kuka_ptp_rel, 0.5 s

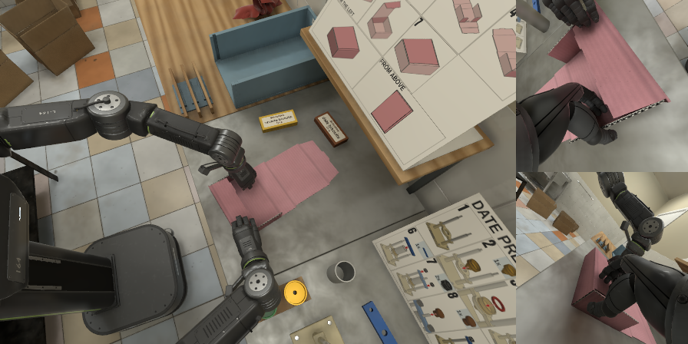R joints 65 33 -68 59 127 -68 -88, 590 -116 876, 6 37 -93, -8 93 36, 46, tips 12 12 104, 17 71 105, 3 69 105, -10 63 102, -24 64 92. L joints 76 8 -83 47 76 -72 -27, 624 61 840, -12 43 -89, -43 79 44, 32, tips 12 -12 105, 17 -55 104, 3 -58 103, -11 -56 102, -23 -59 92. Torso joints 688. Base. Camera 601 -276 1641, 11 39 -92, 95 -31 -2

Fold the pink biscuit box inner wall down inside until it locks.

R: PTP_REL {A1 -3.12, A2 8.91, A3 -2.41, A4 16.66, A5 -1.56, A6 19.24, A7 19.25}
R: GRIP(44.6)
R: SET_thumb({thumb_x 0.0, thumb_y -0.9, thumb_z 0.0})
R: SET_index({index_x 1.2, index_y -1.9, index_z 0.1})
R: SET_middle({middle_x 0.8, middle_y -0.1, middle_z 0.2})
R: SET_little({little_x 0.1, little_y -0.6, little_z 0.2})
L: PTP_REL {A1 -0.10, A2 0.07, A3 -0.02, A4 0.09, A5 -0.04, A6 0.11, A7 0.03}
L: GRIP(36.4)
SET_torso({t1 1.2})
